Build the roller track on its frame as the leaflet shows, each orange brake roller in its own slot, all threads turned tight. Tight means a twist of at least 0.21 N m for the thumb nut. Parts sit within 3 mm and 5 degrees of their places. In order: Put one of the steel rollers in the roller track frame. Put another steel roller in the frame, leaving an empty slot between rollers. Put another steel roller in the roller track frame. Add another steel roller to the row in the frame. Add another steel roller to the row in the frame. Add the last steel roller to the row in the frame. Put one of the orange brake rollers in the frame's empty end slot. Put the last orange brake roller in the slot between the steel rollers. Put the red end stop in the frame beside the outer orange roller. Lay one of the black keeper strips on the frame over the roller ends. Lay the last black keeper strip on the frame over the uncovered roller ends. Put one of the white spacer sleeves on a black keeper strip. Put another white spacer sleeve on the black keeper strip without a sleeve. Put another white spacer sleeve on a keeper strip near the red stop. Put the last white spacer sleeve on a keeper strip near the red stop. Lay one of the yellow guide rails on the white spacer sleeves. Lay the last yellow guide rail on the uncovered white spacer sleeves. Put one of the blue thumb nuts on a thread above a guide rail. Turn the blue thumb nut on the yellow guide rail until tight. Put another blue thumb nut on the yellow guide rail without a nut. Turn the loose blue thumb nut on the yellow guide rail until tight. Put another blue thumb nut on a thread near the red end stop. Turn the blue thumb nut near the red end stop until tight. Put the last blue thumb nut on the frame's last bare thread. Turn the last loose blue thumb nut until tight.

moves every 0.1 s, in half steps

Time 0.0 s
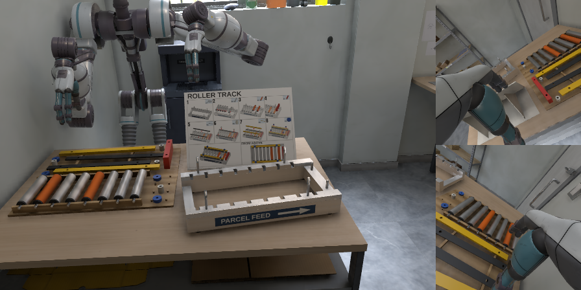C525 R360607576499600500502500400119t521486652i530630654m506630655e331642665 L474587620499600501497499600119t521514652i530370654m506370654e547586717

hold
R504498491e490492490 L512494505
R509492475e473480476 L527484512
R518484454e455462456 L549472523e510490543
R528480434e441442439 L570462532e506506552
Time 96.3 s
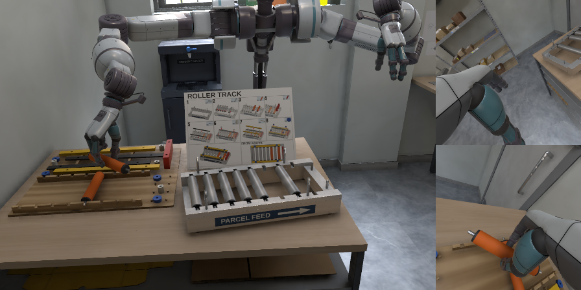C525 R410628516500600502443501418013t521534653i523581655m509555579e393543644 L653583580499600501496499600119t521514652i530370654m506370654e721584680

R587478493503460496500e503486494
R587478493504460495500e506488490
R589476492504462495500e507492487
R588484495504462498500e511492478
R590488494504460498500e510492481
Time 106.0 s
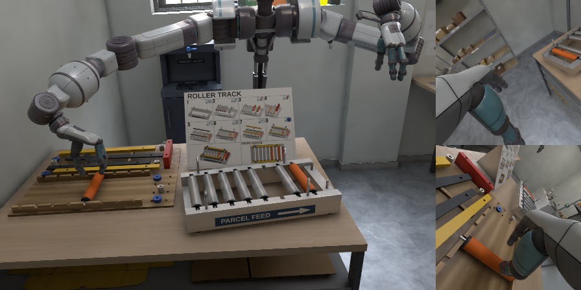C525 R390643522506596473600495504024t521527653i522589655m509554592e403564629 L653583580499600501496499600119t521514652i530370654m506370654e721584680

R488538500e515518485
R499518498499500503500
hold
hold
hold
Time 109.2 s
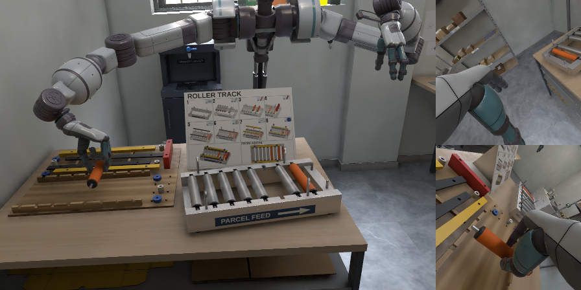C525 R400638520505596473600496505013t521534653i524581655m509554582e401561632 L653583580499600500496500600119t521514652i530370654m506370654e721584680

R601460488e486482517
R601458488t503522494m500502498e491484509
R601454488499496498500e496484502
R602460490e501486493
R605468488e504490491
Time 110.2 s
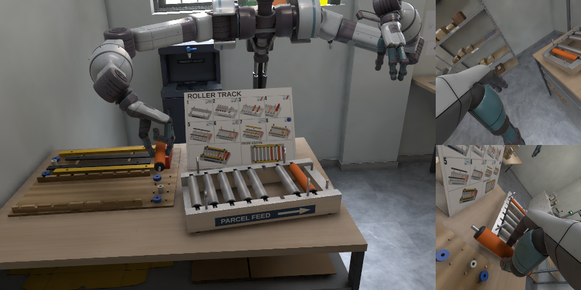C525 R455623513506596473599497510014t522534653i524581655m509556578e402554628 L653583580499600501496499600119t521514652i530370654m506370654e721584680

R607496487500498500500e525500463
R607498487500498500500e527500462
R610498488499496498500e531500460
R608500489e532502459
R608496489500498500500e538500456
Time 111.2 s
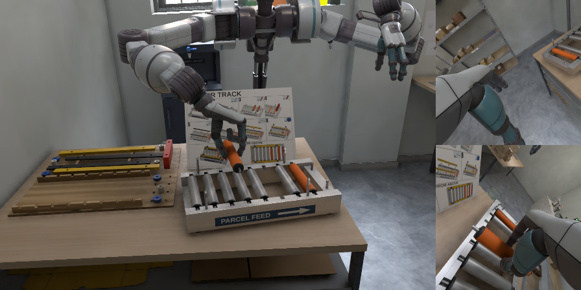C525 R512622506507596474599497514014t522534653i524581655m509556578e422554605 L653583580499600501496499600119t521514652i530370654m506370654e721584680

R608500489e558500452
R606504490500498500500e561502453
R599510489499496498500e559504458
R573528492
R541552496
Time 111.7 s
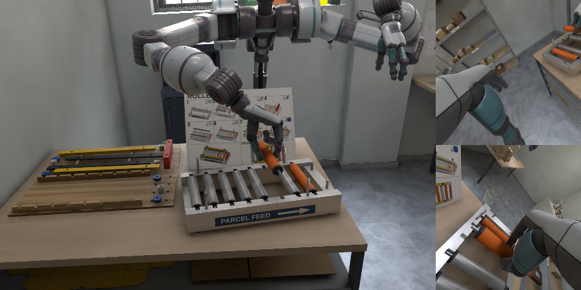C525 R538625503507596474599497517014t522534653i524581655m509556578e438555593 L654583580499600501496499600119t521514652i530370654m506370654e721584680

R513564499
R500560500e508528498
R498552501498500501500
R501544502
R501526502t504522493i502478493
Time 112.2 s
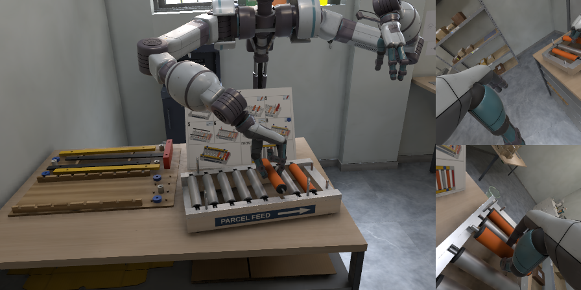C525 R540641503507596473599497517014t522534653i524581655m509556578e441562592 L653583580499600501496499600119t521514652i530370654m506370654e721584680

hold
hold
hold
hold
hold
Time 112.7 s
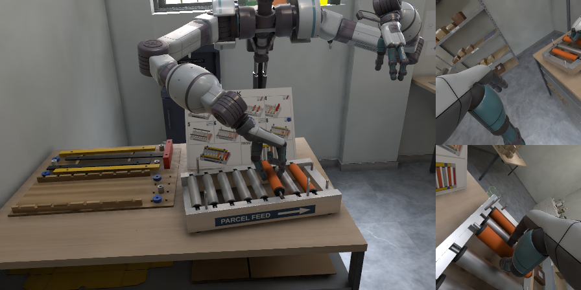C525 R540642503507596473599497517014t523534653i523581655m509556578e441563592 L653583580499600501496499600119t521514652i530370654m506370654e721584680

R501508502500496500500
R501514502499492498500
R501520502
R500516500
R501514502t501522494
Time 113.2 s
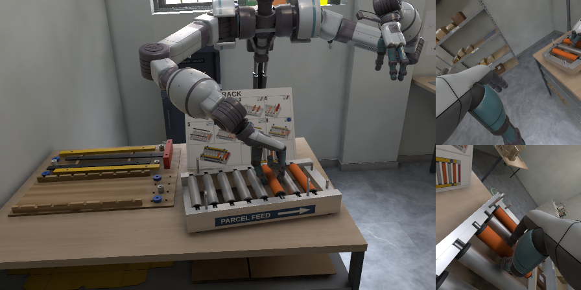C525 R540646503509596473598497520014t523534653i523581655m509556578e442566592 L653583580499600501496499600119t521514652i530370654m506370654e721584680

R501514502
R501510502
hold
hold
R500506500t501516496i503483495
Rt500505499i501494499
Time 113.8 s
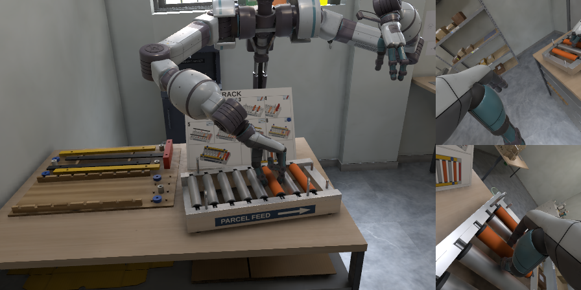C525 R540647503509596473598497520014t523534653i523581655m509556578e442567592 L653583580499600501496499600119t521514652i530370654m506370654e721584680

Rt500499500i500501500
hold
Rt500499500i500501500
Rt500498500i500501500
Rt500496500i499504500
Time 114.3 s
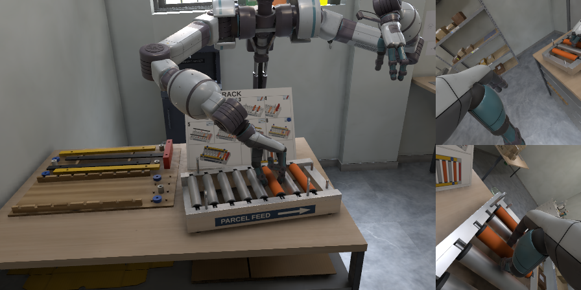C525 R541647503508596473598497520015t522534653i523582655m509556578e442567592 L653583580499600501496499600119t521514652i530370654m506370654e721584680

R497506499500500500500t500493500i499507500m500499504
Rt499491501i499509500m500498509
Rt499490501i499509500m500498509
Rt499489501i499509500m500500508
Rt499488501i499510500m500500506
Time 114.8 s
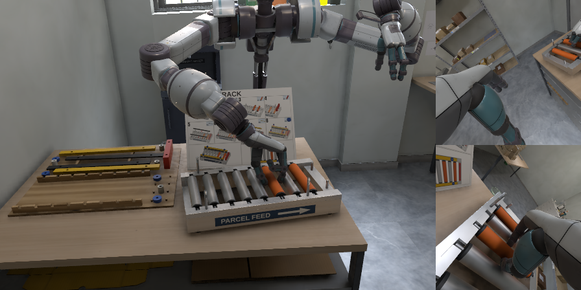C525 R540646503508596473598497520015t522533652i523584654m509554588e442567592 L653583580499600500496499600119t521514652i530370654m506370654e721584680

R500506500t499487501i499511501m500500503
R500492500t499486502i498511502m500500502e499488498
R499472498t499485502i498512502e496478497
R500440500t499484502i498513502e490466499
R496420502t499488501m500500501e485458501
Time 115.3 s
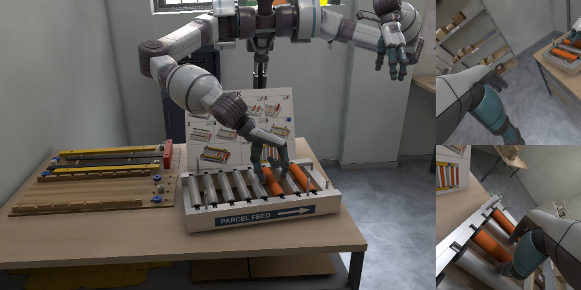C525 R541640503508596473598497520033t521521654i521595655m509554592e441563592 L653583580499600501496499600119t521514652i530370654m506370654e721584680

R483408511t500502500i500496500e469454515
R466414526501502497500t501507499i501496499e454458525
R441448542t501509499i501493499e433474544
R420482553503502496500i501494500e422490557
R409500559503504496500t500503500i500496500e417498569
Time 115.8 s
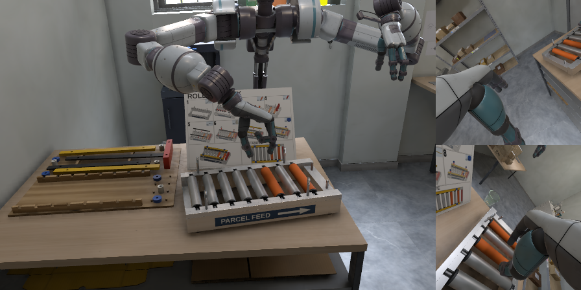C525 R529624511509596472598496518025t522526653i522589655m509554593e427554601 L654583580499600501496499600119t521514652i530370654m506370654e721585680

R407498560t500503500i501496500e420498574
R408502562503502496500t500503500i500497500e423502576
R411504563503504496500t499500500i500501500e429502578
R410502561t500505499i500495499m500500499e432500581
R409498559503504496500t500501500i500499500m499500500e438498582
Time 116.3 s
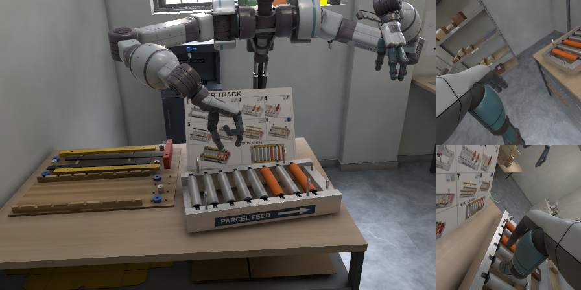C525 R505623528511595472599493515021t521529653i523586654m509554593e407554622 L653583580499600500496500600119t521514652i530370654m506370654e721584680

R407506560t500502500i500499500e443500584
R409506559503502496500t501507499i501493499m500500498e447498586
R410510561502504499500t500500501i499500500m500500501
R411518563504504498500t500499501i500502501
R411516558501504497500
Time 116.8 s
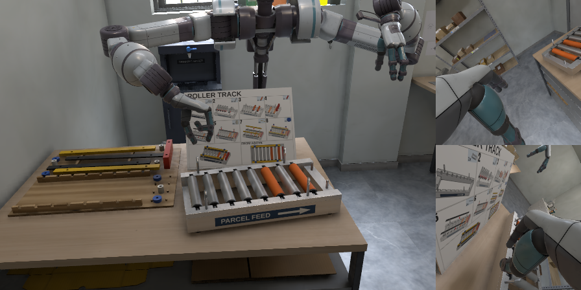C525 R481625544512595473599491511016t522532653i523583655m508554593e393554645 L653583580499600500496500600119t521514652i530370654m506370654e721584680

R411522558503504496500t500499500i500502500
R411524558
R414526559502502499500
R414526559501504497500
R414524559
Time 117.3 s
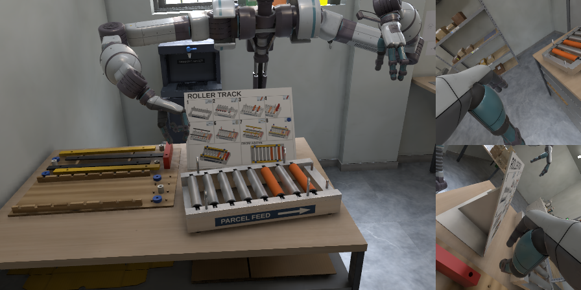C525 R458631560514595473599488508018t522531653i523585655m508554593e385553668 L653583580499600500496500600119t521514652i530370654m506370654e721584680

R412524560503504496500
R422526561
R461524570501504497500
R503524571
R518530549502502499500
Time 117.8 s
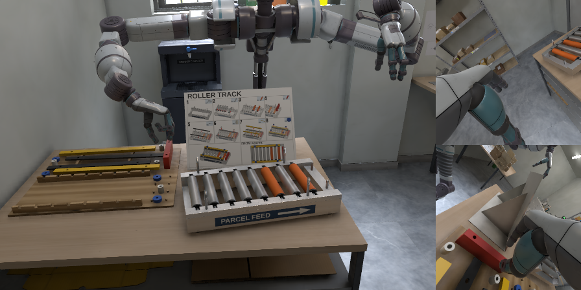C525 R445637577516595472599485505018t521531653i523585655m508554593e383549686 L653583580499600501496499600119t521514652i530370654m506370654e721584680

R512536521
R504528503
hold
hold
hold
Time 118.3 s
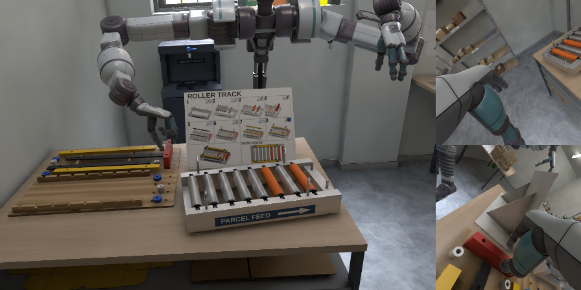C525 R446643580516595473599485505018t522531653i523585655m508554593e383549686 L653583580499600501496499600119t521514652i530370654m506370654e721584680

hold
hold
R500514500
R500528500
R500532500
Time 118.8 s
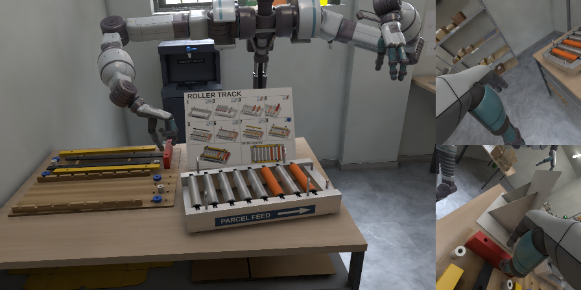C525 R446645580516595473599485504018t522531653i523585655m508554593e383549685 L653583580499600501496499600119t521514652i530370654m506370654e721584680

R501528502
R501526502
R500522500
R500512500
R500504500
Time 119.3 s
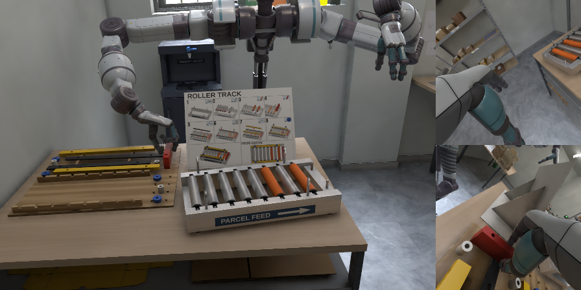C525 R446651580516595473599485505018t522531653i523585655m508554593e383551683 L653583580499600501496499600119t521514652i530370654m506370654e721584680

hold
Rt500503500i500499500
Rt500506500i500496500
Rt500506500
Rt500505500i500496500
Rt499505500i500496500
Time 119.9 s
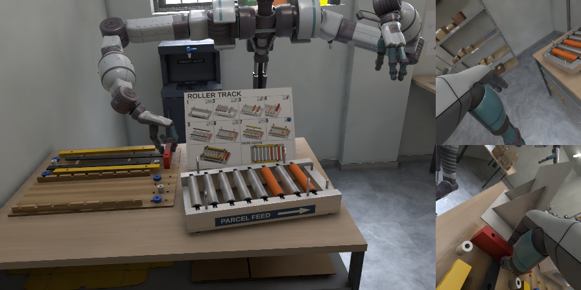C525 R447651580516595473599485505010t522537653i523581655m508554593e383551683 L653583580499600501496499600119t521514652i530370654m506370654e721584680

Rt499505500i500496500
Rt500505500i501496500
Rt500503499i500497499m500500499
Rt501508497i501492497m500500497
Rt502513495i502487496m500499496
R500498500t502515495i502486496m500500496
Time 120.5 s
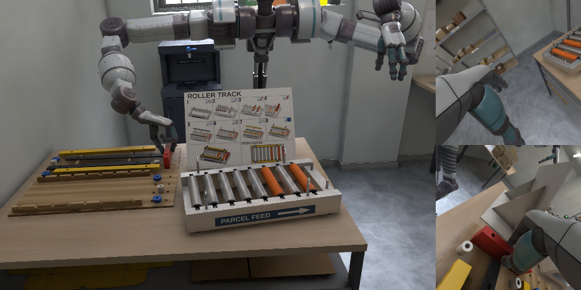C525 R446651580516595473599485505005t521540653i523578654m508554591e383551683 L653583580499600501496499600119t521514652i530370654m506370654e721584680

R500482500m500500496
R501460497m500500496
R506438485m500500496
R510426469m500500496
R520430441500498500500
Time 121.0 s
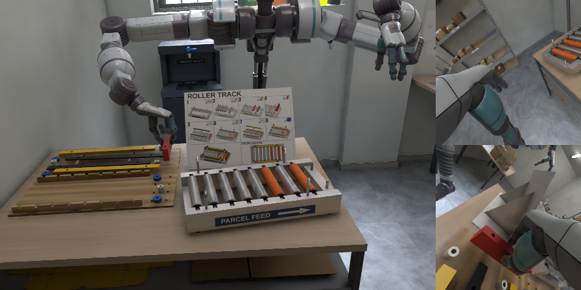C525 R447640577516595473599485504005t521541653i523578654m509554584e383549684 L653583580499600500496499600119t521514652i530370654m506370654e721584680

R526442419m500500496
R529448407500498500500e511514421
R528448405500498500500e515506416
R531446407500498500500m500501498e519502414
R540450414500498500500
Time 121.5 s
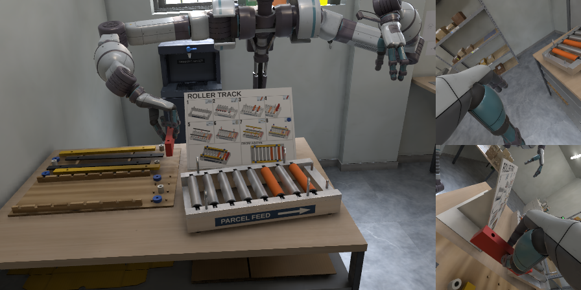C525 R454625554516595474599485507005t521541653i523578654m509554580e386552665 L653583580499600501496499600119t521514652i530370654m506370654e721584680

R554456420498498501500
R570464427498498501500
R585476439500498500500
R595484452e531498428
R603494466497498499500e531496435
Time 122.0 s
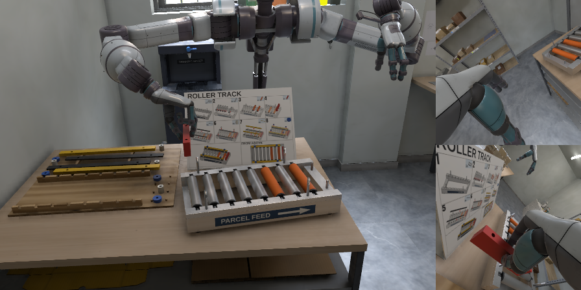C525 R474618536517595475599485508005t522541653i523578654m509555579e394553643 L653583580499600501496499600119t521514652i530370654m506370654e721584680

R605496474497496499500e531500440
R606500476e536504437
R606500473e539502435
R606498473498498501500e542500436
R606502476e546502434
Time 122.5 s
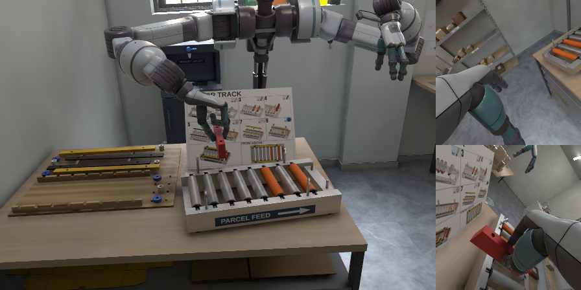C525 R502618529517595475598485511005t522541653i523578654m509555579e404553626 L653583580499600501496499600119t521514652i530370654m506370654e721584680

R606496473499498498500e549500436
R605498474499498498500e554500436
R605498474e558498436
R606502476500498500500e561500437
R605500474e566500437
